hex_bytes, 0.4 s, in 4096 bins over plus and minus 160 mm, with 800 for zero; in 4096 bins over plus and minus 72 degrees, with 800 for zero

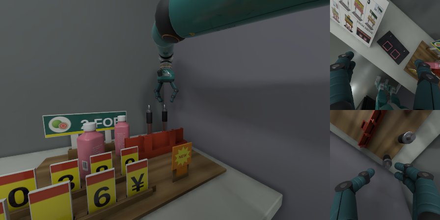R 5 5 571, 0 100 0, -94 0 35, 43, tips 0 -31 146, 12 28 147, -12 28 147. L -427 -148 -126, -37 86 34, 44 -17 88, 126, tips 0 75 145, 12 -74 147, -12 -74 147. Base. Head -46 6. Camera 227, 0 11 99, 100 0 0

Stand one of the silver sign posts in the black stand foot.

7EC835984800800800AB2800800800800800800800800800800800800800800800000800800800800800800800800800800800800800800
